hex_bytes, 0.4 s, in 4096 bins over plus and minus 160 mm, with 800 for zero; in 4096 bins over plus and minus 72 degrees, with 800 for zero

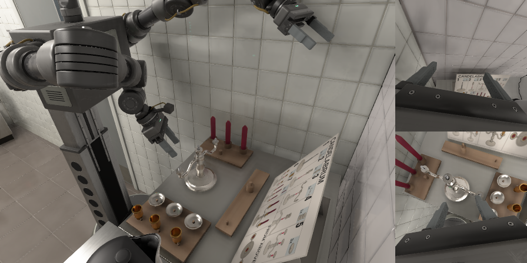R -104 452 607, 50 87 -1, -2 0 -100, 65. L 316 135 627, 58 53 -62, -72 -2 -70, 110. Camera 1507, -3 54 84, 100 5 0

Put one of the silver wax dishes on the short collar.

599B689DD85E7CA763493800800800800800800000
